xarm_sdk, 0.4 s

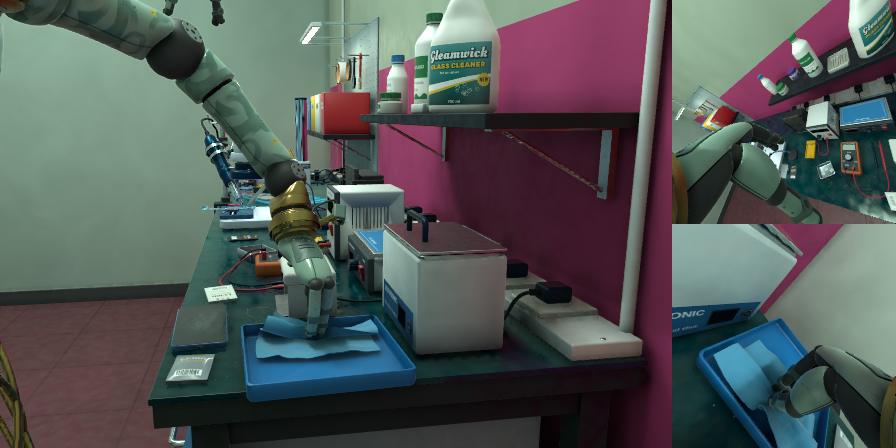R 354 -340 784, 1 1 -100, -58 -82 -1, 0, tips 13 31 104, 17 41 105, 3 39 105. L 449 -30 1202, 0 0 -100, -100 0 0, 81, tips 13 10 103, 18 -89 104, 3 -89 105. Camera -161 -748 1045, 79 58 -19, 59 -81 -1
right.set_servo_cartesian([353.5, -339.6, 784.0, -179.4, 0.1, -35.3])
right.set_gripper_position(0)
right.move_thumb(12.5, 31.0, 104.4)
right.move_index(17.2, 41.1, 105.1)
right.move_middle(3.0, 39.5, 104.8)
left.set_servo_cartesian([448.9, -29.6, 1202.3, 179.9, 0.1, -90.0])
left.set_gripper_position(850)
left.move_thumb(12.7, 10.3, 103.3)
left.move_index(17.8, -89.0, 104.3)
left.move_middle(3.5, -89.5, 105.3)

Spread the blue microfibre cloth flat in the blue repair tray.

right.set_servo_cartesian([344.5, -350.1, 781.3, -180.2, 0.2, -35.2])
right.set_gripper_position(4)
right.move_thumb(13.4, 40.4, 101.4)
right.move_index(16.6, 33.6, 102.0)
right.move_middle(3.3, 37.4, 103.7)
left.set_servo_cartesian([448.8, -29.8, 1202.4, 179.9, 0.1, -90.0])
